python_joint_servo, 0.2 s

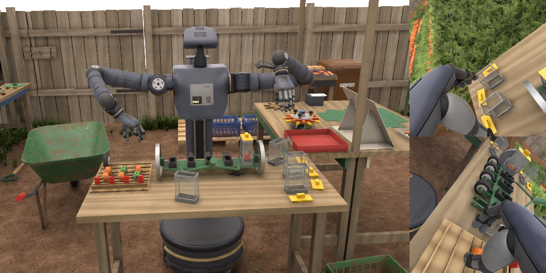R joints 19 103 -29 118 135 -64 -79, 344 -350 144, 0 1 -100, 6 100 1, 43, tips 15 17 124, 24 76 126, 6 75 125, -10 40 66, -21 39 59. L joints 107 75 -75 120 84 -87 42, 466 321 315, 0 0 -100, -100 4 0, 96, tips 15 12 123, 21 -106 124, 4 -106 125, -13 -107 122, -28 -104 102. Torso joints 651. Base. Camera 2091 -179 750, -94 9 -33, 10 99 -1
right.servo_j([0.340, 1.797, -0.513, 2.051, 2.350, -1.121, -1.373])
right.gripper.move(0.043)
right.move_thumb(0.015, 0.017, 0.124)
right.move_index(0.024, 0.076, 0.126)
right.move_middle(0.006, 0.075, 0.125)
right.move_ring(-0.010, 0.040, 0.066)
right.move_little(-0.021, 0.039, 0.059)
left.servo_j([1.865, 1.317, -1.318, 2.094, 1.465, -1.526, 0.737])
left.gripper.move(0.096)
left.move_thumb(0.015, 0.012, 0.123)
left.move_index(0.021, -0.106, 0.124)
left.move_middle(0.004, -0.106, 0.125)
left.move_ring(-0.013, -0.107, 0.122)
left.move_little(-0.028, -0.104, 0.102)
torso.move(0.651)
base.move(0.000, 0.000, 0.000)

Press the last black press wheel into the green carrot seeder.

right.servo_j([0.392, 1.847, -0.638, 1.931, 2.422, -1.186, -1.571])
right.gripper.move(0.044)
right.move_thumb(0.015, 0.017, 0.125)
right.move_middle(0.007, 0.075, 0.125)
left.servo_j([1.865, 1.315, -1.318, 2.094, 1.464, -1.527, 0.738])
